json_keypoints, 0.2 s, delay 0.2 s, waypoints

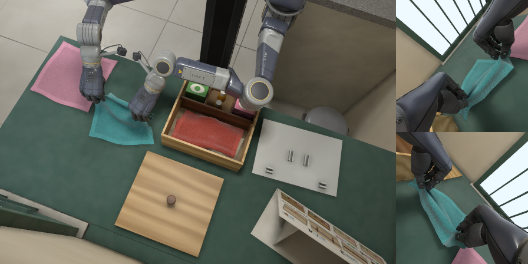R 489 -298 86, 3 0 -100, 96 28 3, 1, tips 14 35 126, 20 51 126, 4 50 127, -13 47 122, -27 49 109. L 499 -142 90, 3 0 -100, -92 40 -2, 0, tips 14 -37 126, 20 -52 126, 4 -52 126, -13 -47 122, -27 -49 110. Base. Camera 896 139 1130, -36 -6 -93, -32 94 7
{"right": {"points": [486.1, -297.6, 206.2, 479.4, -300.5, 86.0, 499.5, -294.6, 86.6], "thumb": [14.3, 34.7, 125.5], "index": [20.0, 51.5, 125.8], "middle": [3.6, 49.9, 126.8], "ring": [-12.7, 46.8, 121.7], "little": [-27.2, 49.2, 109.0]}, "left": {"points": [495.5, -142.0, 210.0, 489.2, -138.4, 89.8, 507.9, -146.6, 90.3], "thumb": [14.5, -37.0, 125.8], "index": [19.9, -52.4, 126.2], "middle": [4.0, -52.4, 126.1], "ring": [-12.5, -46.7, 122.0], "little": [-27.4, -49.3, 109.6]}, "base": [0.0, 0.0, 0.000]}

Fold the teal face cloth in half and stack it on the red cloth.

{"right": {"points": [466.7, -296.0, 184.3, 460.1, -298.8, 64.1, 479.2, -293.2, 64.6], "thumb": [17.1, 58.3, 116.9], "index": [19.7, 41.3, 120.9], "middle": [4.7, 42.2, 122.6], "ring": [-12.6, 47.7, 121.6], "little": [-27.1, 49.1, 109.0]}, "left": {"points": [476.3, -140.5, 187.4, 469.9, -136.5, 67.3, 488.2, -144.5, 67.7], "thumb": [17.0, -60.6, 117.0], "index": [19.5, -38.4, 121.0], "middle": [4.5, -45.7, 122.6], "ring": [-12.5, -46.6, 122.0], "little": [-27.4, -49.2, 109.6]}}
